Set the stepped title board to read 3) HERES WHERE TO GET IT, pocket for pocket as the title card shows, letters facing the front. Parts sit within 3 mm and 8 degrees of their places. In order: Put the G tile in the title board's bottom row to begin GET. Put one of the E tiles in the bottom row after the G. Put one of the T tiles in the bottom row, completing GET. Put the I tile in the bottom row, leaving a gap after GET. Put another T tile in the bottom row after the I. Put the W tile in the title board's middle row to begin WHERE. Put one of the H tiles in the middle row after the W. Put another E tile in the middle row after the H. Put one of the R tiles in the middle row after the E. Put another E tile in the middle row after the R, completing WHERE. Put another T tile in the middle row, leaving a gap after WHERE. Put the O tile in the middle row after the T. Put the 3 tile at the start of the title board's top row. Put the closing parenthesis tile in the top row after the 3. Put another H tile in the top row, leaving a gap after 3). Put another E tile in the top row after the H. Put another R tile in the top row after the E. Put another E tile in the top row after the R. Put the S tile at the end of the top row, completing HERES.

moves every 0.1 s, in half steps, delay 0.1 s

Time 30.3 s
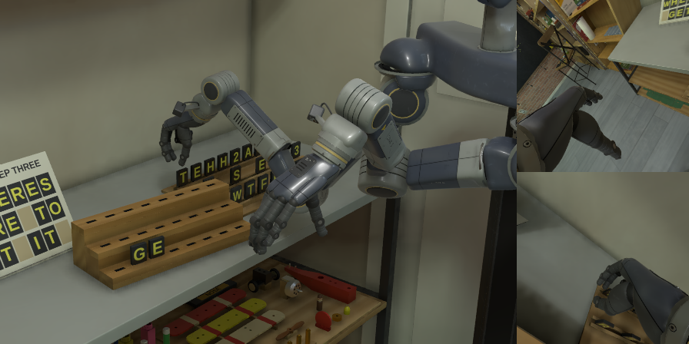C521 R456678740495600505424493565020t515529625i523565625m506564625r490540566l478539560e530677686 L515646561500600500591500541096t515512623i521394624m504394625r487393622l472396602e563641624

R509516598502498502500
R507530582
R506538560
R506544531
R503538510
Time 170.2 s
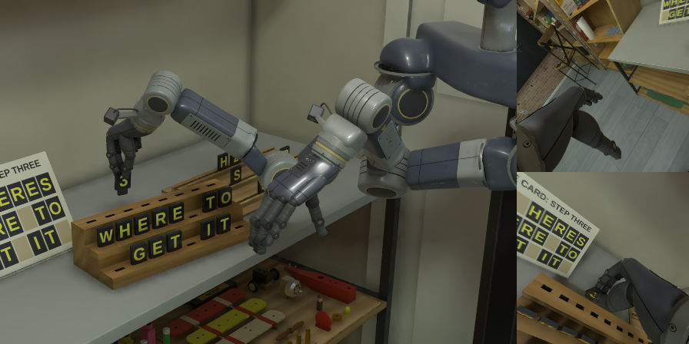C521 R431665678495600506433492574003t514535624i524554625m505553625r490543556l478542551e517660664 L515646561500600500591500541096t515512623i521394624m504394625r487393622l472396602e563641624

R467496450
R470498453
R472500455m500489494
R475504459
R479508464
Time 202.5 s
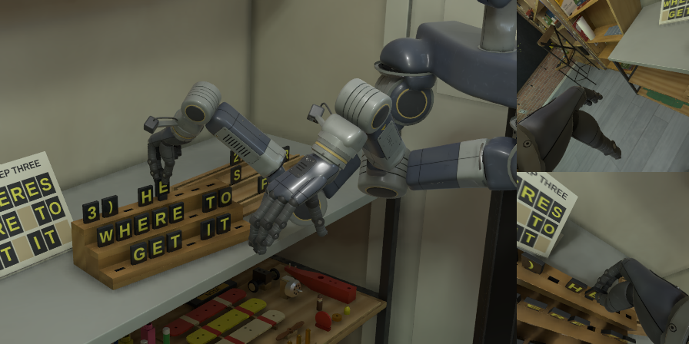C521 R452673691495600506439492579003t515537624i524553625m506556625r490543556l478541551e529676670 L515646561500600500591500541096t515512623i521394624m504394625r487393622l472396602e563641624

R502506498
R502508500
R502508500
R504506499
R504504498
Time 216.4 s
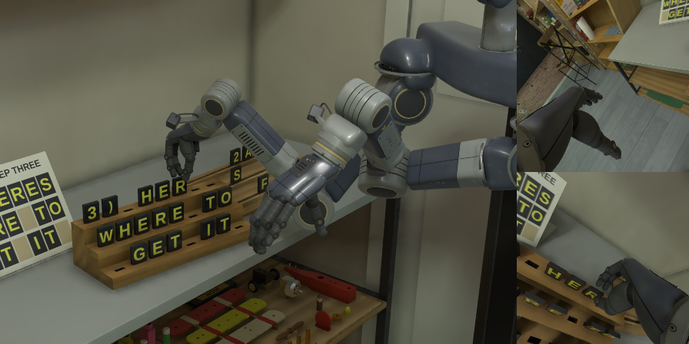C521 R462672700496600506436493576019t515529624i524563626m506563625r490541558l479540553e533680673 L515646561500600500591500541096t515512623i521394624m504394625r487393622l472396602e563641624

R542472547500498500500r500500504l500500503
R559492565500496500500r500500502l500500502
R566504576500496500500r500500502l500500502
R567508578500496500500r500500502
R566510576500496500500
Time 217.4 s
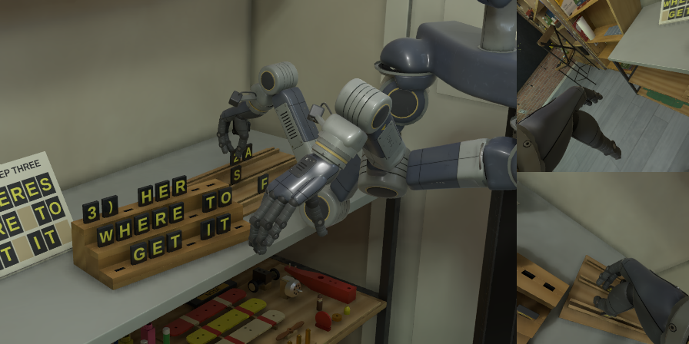C521 R492671736495600505431493572020t515529624i524565626m506564625r490541566l479540559e543686686 L515646561500600500591500541096t515512623i521394624m504394625r487393622l472396602e563641624

R566512576502494500500
R568514576
R569512578500496500500
R568512576500496502500
R568512576500496502500
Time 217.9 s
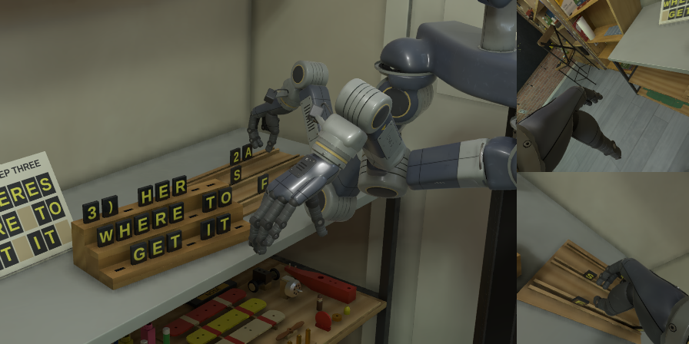C521 R510675758495600505427493568020t515529624i524565626m506564625r490541566l479540559e546686695 L515646561500600500591500541096t515512623i521394624m504394625r487393622l472396602e563641624

R566512576500496500500
R566514576500496500500
R566514576502496500500
R568512576502496500500
R568512576500496502500
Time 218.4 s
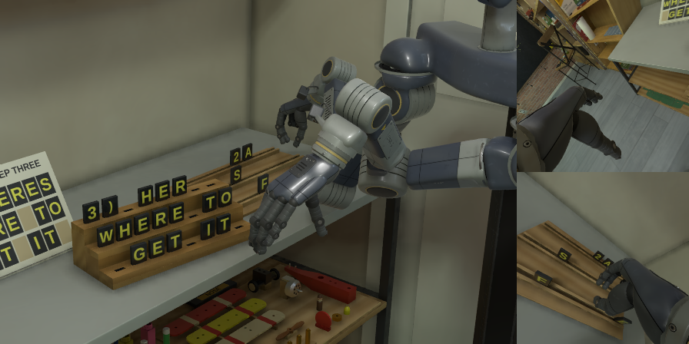C521 R528679779495600505425493565020t515529624i524565626m506564625r490541566l479540559e548682708 L515646561500600500591500541096t515512623i521394624m504394625r487393622l472396602e563641624

R566514574
R562514571
R557516563502500500500
R549522552
R533528534
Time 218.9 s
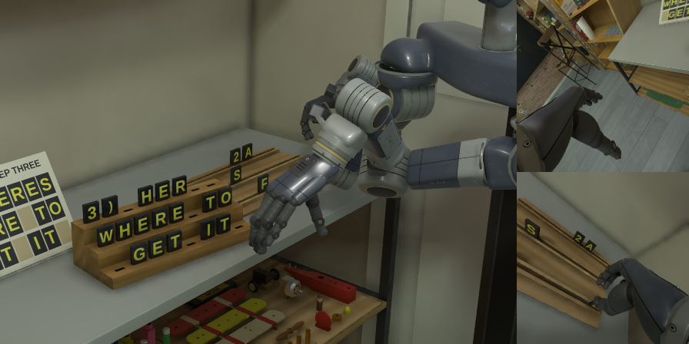C521 R545684800494600504423493564020t515529624i524565626m506564625r490541566l479540559e553675722 L515646561500600500591500541096t515512623i521394624m504394625r487393622l472396602e563641624

R518530518
R509518507
hold
hold
R502516498t500504500i500494500m500496500
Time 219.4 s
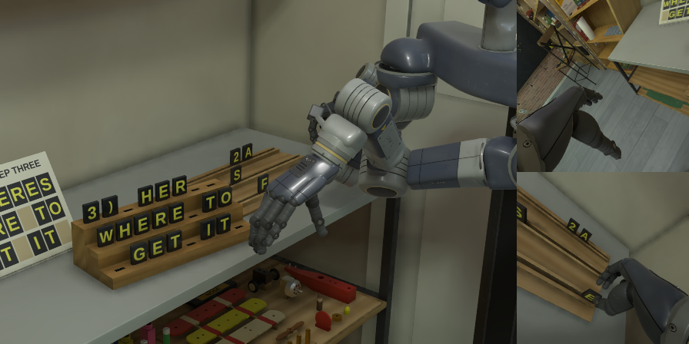C521 R550690805494600505423492564020t515529624i524565626m506564625r490541566l479540559e556675724 L515646561500600500591500541096t515512623i521394624m504394625r487393622l472396602e563641624

R502530498t500505500m500495500
R502526500t500505500i499493499
R502514500t500505500i499493499m500495500
Rt500505500i500494500m500495500
Rt500505500m500495500
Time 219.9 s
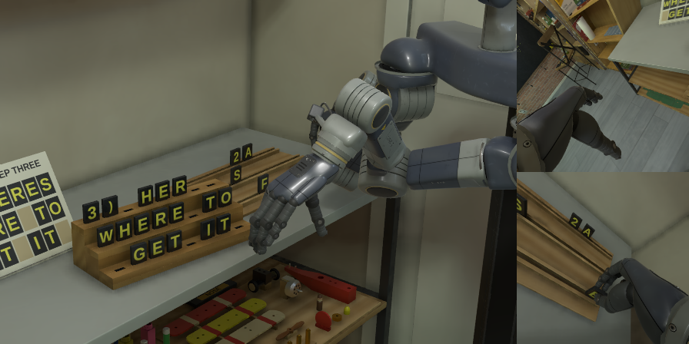C521 R550695805494600505423492564008t515534625i524557625m506559625r490541566l479540559e556677722 L515646561500600500591500541096t515512623i521394624m504394625r487393622l472396602e563641624

Rt500500499i500501500m500495500
Rt500506498i499497499m500498499
Rt501512495i498494497m500496497r500500498l500500498
Rt502519493i498490496m500495496r500500497
Rm500493496l501500497
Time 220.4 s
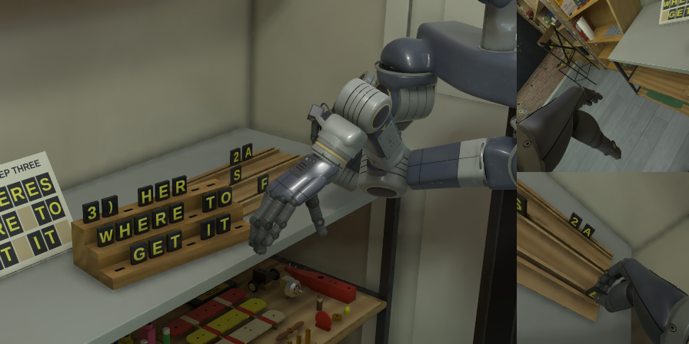C521 R550695805494600505423492564004t515536624i524555626m506556625r490541565l479540559e556677722 L515646561500600500591500541096t515512623i521394624m504394625r487393622l472396602e563641624

R502492498t502517494r500500497
R502476500r500500497l501501498
R502460498m499493497l500500498
R492452483r500500497l500500498
R476450467
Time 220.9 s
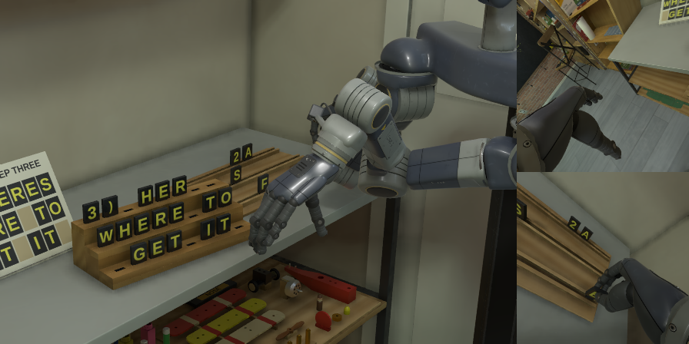C521 R550691805494600505423492564003t515537624i524554625m507556625r490541561l479540555e556676724 L515646561500600500591500541096t515512623i521394624m504394625r487393622l472396602e563641624

R461460449r500501497l500501498
R451472436
R444478429
R440480425500502500500r499501498l500501498
R440482423500504500500
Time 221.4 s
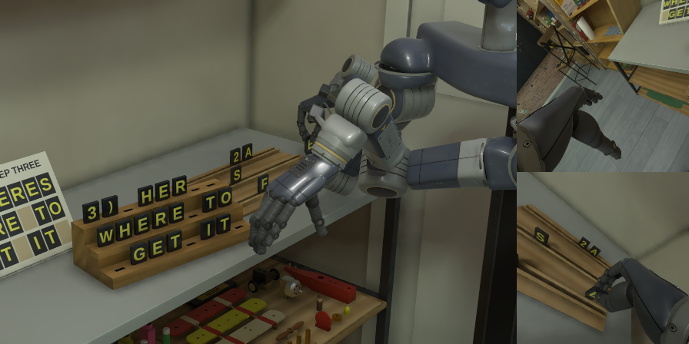C521 R538681790494600505423492564003t515537624i524554625m507556625r490541557l479541553e550679716 L515646561500600500591500541096t515512623i521394624m504394625r487393622l472396602e563641624

R439482421498504500500
R439482419498504500500
R437484419498504500500
R437482421500504500500
R437482421500504500500
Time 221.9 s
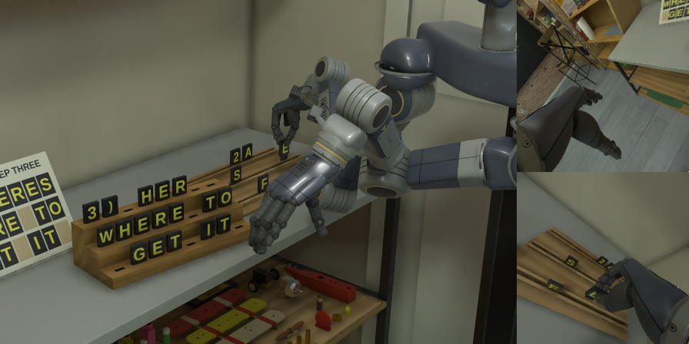C521 R520676768495600505426492567003t515537624i524554625m507556625r490542556l478542551e547685701 L515646561500600500591500541096t515512623i521394624m504394625r487393622l472396602e563641624

R439482419500504500500
R439482419500504500500
R437482421498504500500
R437482421498504500500
R437480421500504500500
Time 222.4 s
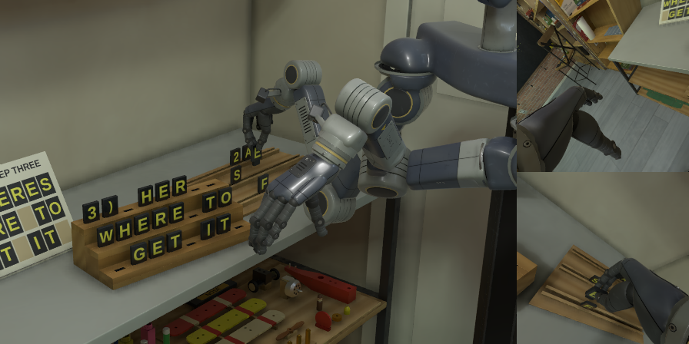C521 R502672746495600506429492570003t515537624i524554625m507556625r490542556l478542551e545686690 L515646561500600500591500541096t515512623i521394624m504394625r487393622l472396602e563641624

R437480419500504500500
R437482419500504500500
R439482421500504500500
R439482421500504502500
R439486421
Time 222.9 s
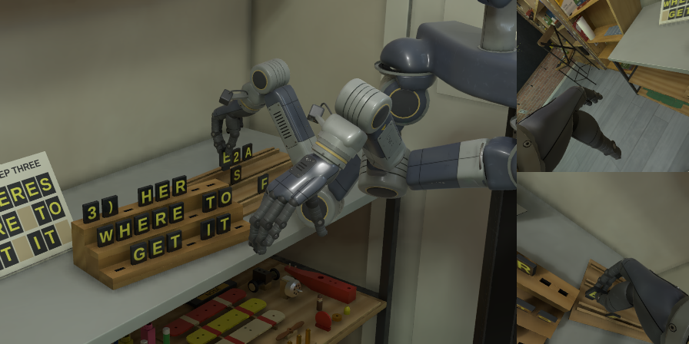C521 R484667724496600506432492573003t515537624i524554625m507556625r490542556l478542551e538683683 L515646561500600500591500541096t515512623i521394624m504394625r487393622l472396602e563641624

R446494428
R454502441
R471516461
R489526481
R499520494t503516494m499492496r500501500
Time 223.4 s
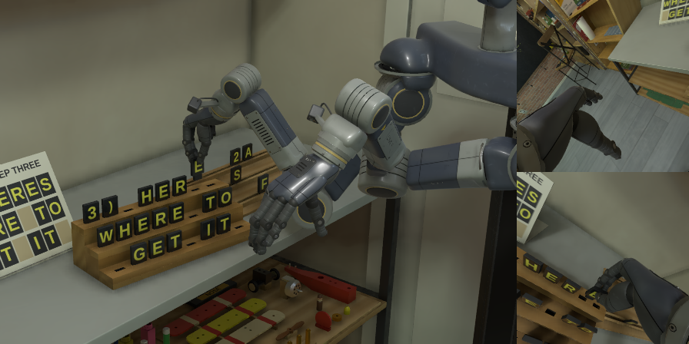C521 R470667707495600506433492574003t515537624i524554625m507556625r490542556l478542551e534681676 L515646561500600500591500541096t515512623i521394624m504394625r487393622l472396602e563641624

hold
hold
hold
R502500500500502500500
R500504500500506500500
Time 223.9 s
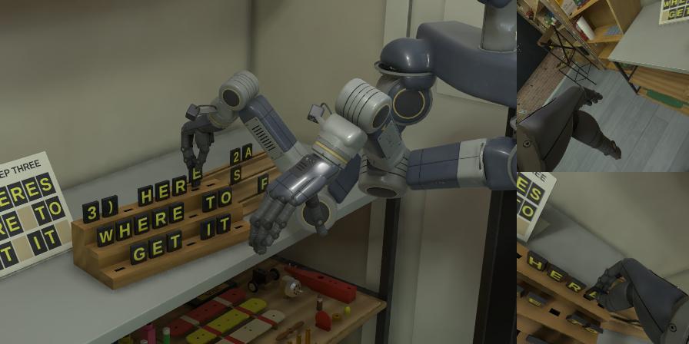C521 R469670706495600506433492574003t515537624i524554625m507556625r490543556l478542551e536682676 L515646561500600500591500541096t515512623i521394624m504394625r487393622l472396602e563641624

R500506498500506500500
R500508498500504500500
R502508500
R504508499
R504508499
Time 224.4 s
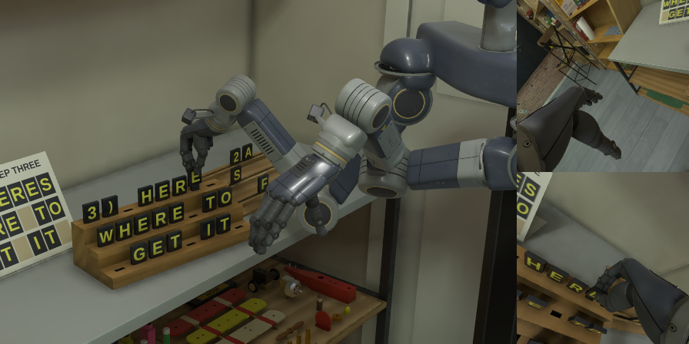C521 R469673706495600506436492576003t515537624i524554625m507556625r490543556l478542551e537683675 L515646561500600500591500541096t515512623i521394624m504394625r487393622l472396602e563641624

R502508498
R502506498
R502506500
R504508499
hold
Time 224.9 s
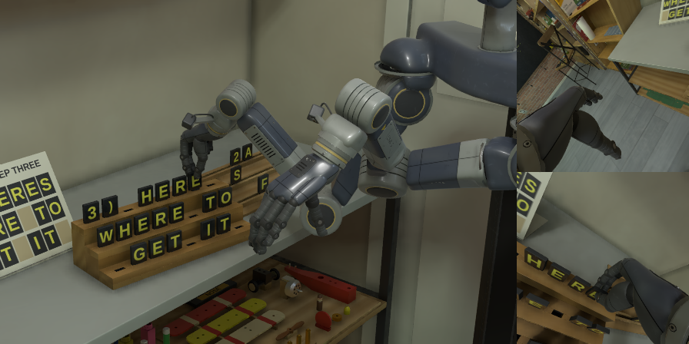C521 R469675706495600506436492576003t515537624i524554625m507555625r490543556l478542551e539684675 L515646561500600500591500541096t515512623i521394624m504394625r487393622l472396602e563641624

hold
hold
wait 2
R502500498t501508497i499495498m499496498
Rt499500500i500499500m500499500
Rt500499500i500502500m500502500
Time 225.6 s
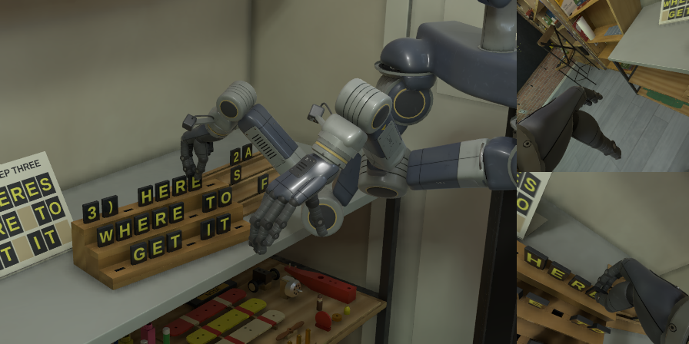C521 R469676706495600506436492576003t515536624i524554625m506556625r490543556l478542551e540684675 L515646561500600500591500541096t515512623i521394624m504394625r487393622l472396602e563641624

R502498500t500498500i500503500m500503500
R502496500t501497500i500504500m500504500
R502492500t500493500i500509500m500507500r500499502l500499501
R504482499t500495500r500497503l501497503
R504470501r500498506l501498505
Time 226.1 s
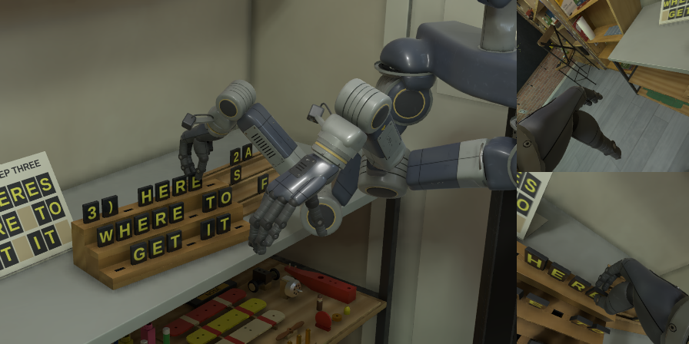C521 R469675706496600506436492576016t515531624i524562626m506562625r490542557l478541551e539684675 L515646561500600500591500541096t515512623i521394624m504394625r487393622l472396602e563641624

R508460513500498500500r500499504
R514458528500496500500r500500503l500500502
R521474556500494500500r500500502l500500502
R531496581500492500500r500500502
R536512590500492502500r500500502
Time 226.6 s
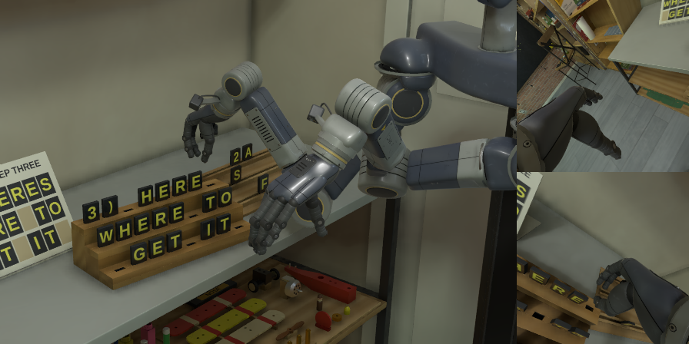C521 R472667716496600506433493574020t515529624i524565626m506564625r490540563l478539557e534681678 L515646561500600500591500541096t515512623i521394624m504394625r487393622l472396602e563641624

R538520592500492502500r500500502l500500502
R538526592500492500500r500500502
R536526592500492500500r500500502
R536528592500492500500l501500501
R536528590500492502500
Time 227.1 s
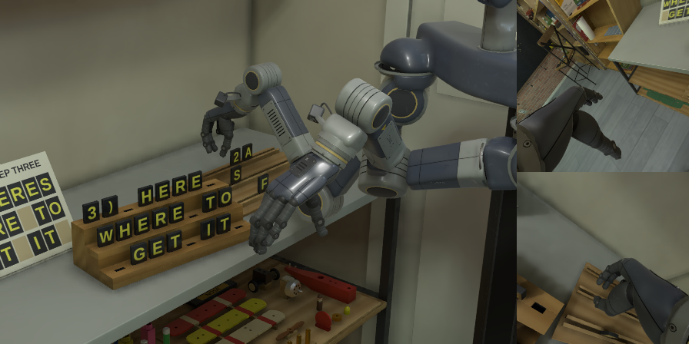C521 R482674742495600505427493568020t515529624i524565626m506564625r490540566l478539559e538683687 L515646561500600500591500541096t515512623i521394624m504394625r487393622l472396602e563641624

R536530590500492502500
R533532586502492500500
R530534575
R524538559
R517540536500500502500
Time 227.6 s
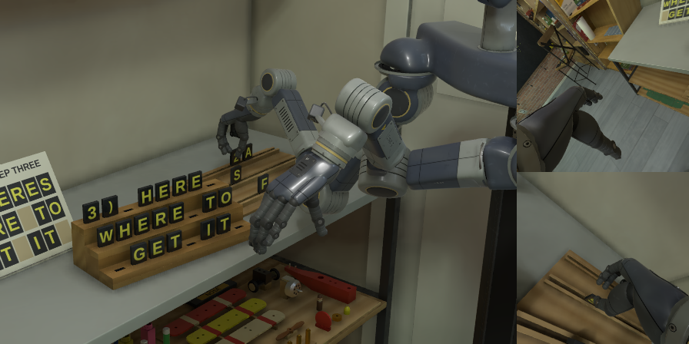C521 R490683765495600505423493564020t515529624i524565626m506564625r490540566l479539559e541683696 L515646561500600500591500541096t515512623i521394624m504394625r487393622l472396602e563641624

R510536517
R505522505i499499500
hold
hold
hold
R504512498t500504500i500495500m500496500
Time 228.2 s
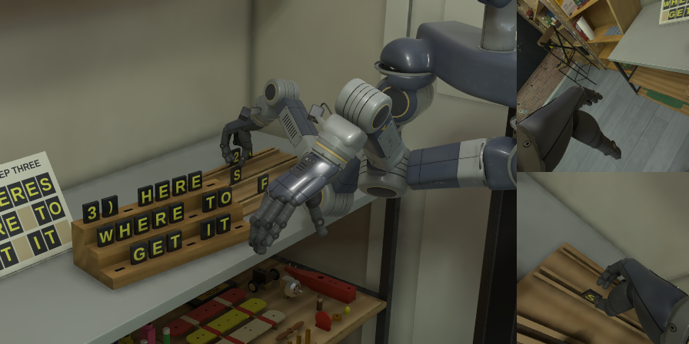C521 R491690769494600505423492564020t515529624i523564626m506564625r490540566l479539559e544685696 L515646561500600500591500541096t515512623i521394624m504394625r487393622l472396602e563641624

R504526498
R504524498t500504500i500494499m500496500
R502512498t500504500i500494499m500496500
R502504500i500495500m500496500
R502500500t500503500m500496500
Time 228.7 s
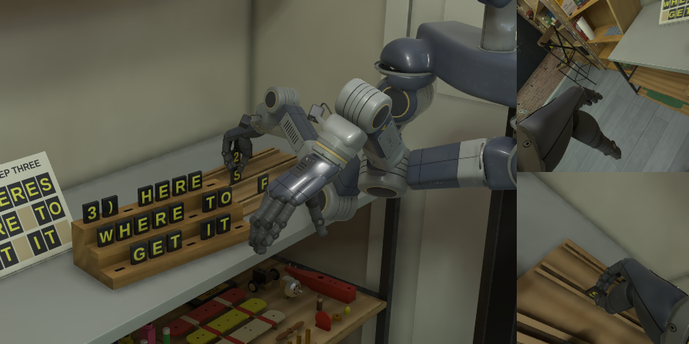C521 R491695769494600505423492564010t515534624i523558625m506560625r490540566l479539559e547686694 L515646561500600500591500541096t515512623i521394624m504394625r487393622l472396602e563641624

Rt500504500i500496500m500496500
Rt500499500i501500500m500495500
Rt500504499i500498499m500499499
Rt501511496i499495498m500497498r500500498l500500498
Rt502518494i498492497m499496497r500500497
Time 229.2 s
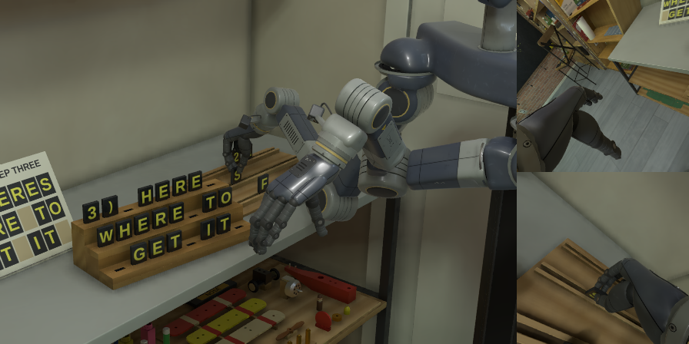C521 R491695769494600505423492564005t515534625i524555625m506555625r490540566l479539559e547686694 L515646561500600500591500541096t515512623i521394624m504394625r487393622l472396602e563641624

R502492500m499494497l501500497
R504474499i498491497m499493497r500500497
R504456498r500500497l501501497
R501438490
R497426478r500500497l500500498
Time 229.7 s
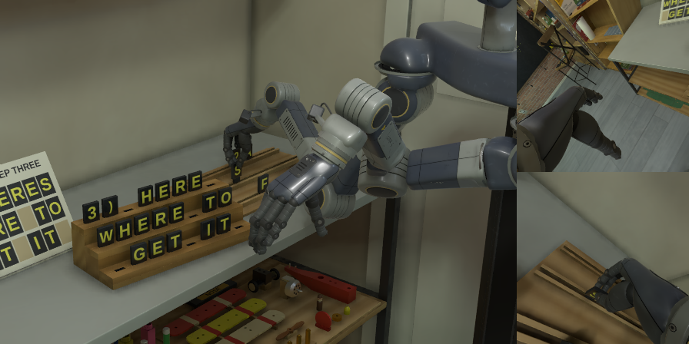C521 R492690769494600505423492564003t515537624i524554625m506555625r490540562l479539556e545685696 L515646561500600500591500541096t515512623i521394624m504394625r487393622l472396602e563641624

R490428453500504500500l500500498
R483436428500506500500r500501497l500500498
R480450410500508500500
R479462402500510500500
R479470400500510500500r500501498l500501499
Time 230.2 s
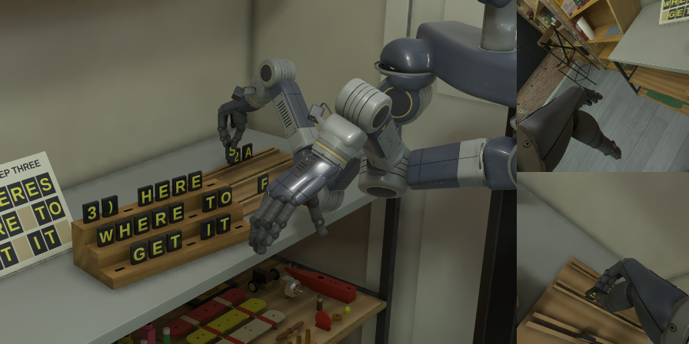C521 R488673754494600506426492567003t515537624i524554626m506555625r490541558l479540553e539682694 L515646561500600500591500541096t515512623i521394624m504394625r487393622l472396602e563641624

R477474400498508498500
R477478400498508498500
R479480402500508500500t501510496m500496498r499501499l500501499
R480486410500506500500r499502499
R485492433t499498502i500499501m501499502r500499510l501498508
